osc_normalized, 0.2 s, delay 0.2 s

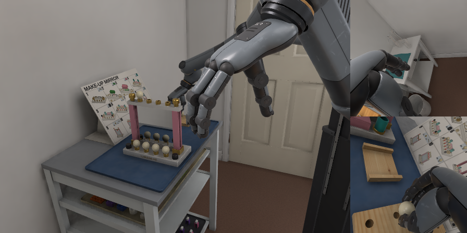R 287 -687 849, 0 0 -100, 100 5 0, 19, tips 16 28 123, 25 64 124, 6 63 124, -13 40 60. L 453 203 1198, 0 0 -100, -100 0 0, 96, tips 17 13 122, 29 -106 123, 6 -107 125, -18 -107 121. Camera 627 521 1346, -24 -89 -38, -96 28 -4

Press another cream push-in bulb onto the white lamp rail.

[0.133, 0.182, 0.182, 0.003, -0.010, 0.198, 0.91, -0.005, -0.021, 0.013, 0.000, 0.013, 0.006, 0.000, 0.012, 0.007, 0.000, 0.000, 0.000, 0.000, 0.000, 0.000, 0.000, 0.000, 0.000, -1.00, 0.000, 0.000, 0.000, 0.000, 0.000, 0.000, 0.000, 0.000, 0.000, 0.000, 0.000, 0.000]
